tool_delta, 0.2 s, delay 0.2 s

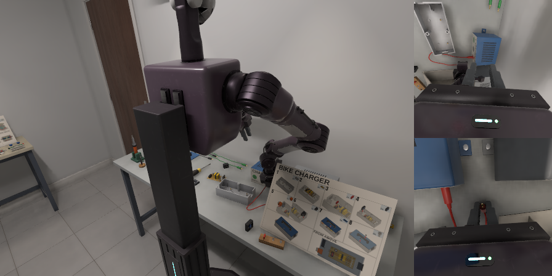R 286 778 963, 23 97 4, 74 -15 -66, 12. L 163 493 1078, 29 94 19, 61 -33 72, 28. Base. Camera 1586, -4 41 91, 100 9 0

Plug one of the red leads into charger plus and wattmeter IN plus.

R503499512501501500514 L500502502500500500500 B500500500
